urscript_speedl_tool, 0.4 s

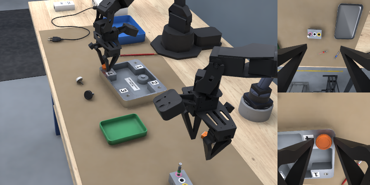R -79 654 1071, 2 100 1, -46 0 89, 39. L 157 522 549, -2 100 -5, 34 -4 -94, 66. Camera 1552, 3 58 81, 100 -5 0

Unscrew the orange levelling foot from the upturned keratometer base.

speedl(in_tool([0.000, 0.001, 0.000, 0.00, 0.00, 0.07]), a=5) # right
rq_move(106) # right
speedl(in_tool([0.000, 0.000, 0.000, 0.00, 0.00, 0.00]), a=5) # left
rq_move(0) # left
